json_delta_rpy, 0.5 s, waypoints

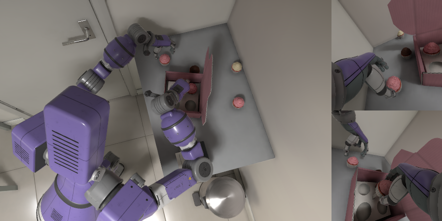R 561 -35 150, 15 -3 -99, 99 3 15, 43, tips 15 17 124, 23 75 125, 7 75 125, -10 42 59. L 686 154 88, -6 -13 -99, -90 44 0, 67, tips 15 -6 125, 24 -88 126, 6 -88 125, -10 -40 66. Base. Camera 230 -224 1250, 20 16 -97, 63 -78 0

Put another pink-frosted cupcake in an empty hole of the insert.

{"right": {"position": {"x": 36.1, "y": 39.1, "z": 0.5}, "rotation": {"roll": 1.8, "pitch": -5.0, "yaw": -11.8}, "grip": 0.28, "thumb": {"thumb_x": 0.1, "thumb_y": 4.2, "thumb_z": -0.4}, "index": {"index_x": -0.2, "index_y": -2.4, "index_z": -0.3}, "middle": {"middle_x": 0.0, "middle_y": -2.5, "middle_z": -0.2}, "ring": {"ring_x": 0.0, "ring_y": -0.5, "ring_z": 0.4}}, "left": {"position": {"x": -0.1, "y": 0.3, "z": 0.5}, "rotation": {"roll": -0.1, "pitch": 0.0, "yaw": 0.0}, "thumb": {"thumb_x": 0.1, "thumb_y": 0.3, "thumb_z": 0.0}, "index": {"index_x": 0.0, "index_y": -0.2, "index_z": 0.0}, "middle": {"middle_x": 0.0, "middle_y": -0.2, "middle_z": 0.0}, "ring": {"ring_x": 0.0, "ring_y": -0.1, "ring_z": -0.1}}, "base": {"forward": 0.1, "left": 0.1, "turn_left": 0.0}}
